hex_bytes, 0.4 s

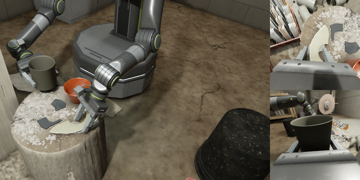R -298 626 716, 74 17 -65, -66 0 -75, 94. L -123 665 529, -40 87 -30, -60 0 80, 54. Camera 989, 7 67 74, 99 -11 0

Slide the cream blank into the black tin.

80080080080080080033A7F080182E800800800930
